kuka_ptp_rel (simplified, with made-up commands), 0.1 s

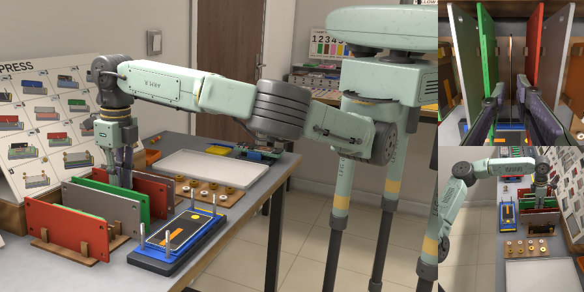R joints -16 109 89 83 72 93 -7, 732 -258 937, 0 0 -100, -87 -49 0, 18. Torso joints 617. Base. Camera 1034 572 1306, -54 -78 -31, -83 56 3

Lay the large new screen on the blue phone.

PTP_REL {A1 -0.01, A2 -0.18, A3 0.16, A4 0.10, A5 0.15, A6 -0.20, A7 -0.03}
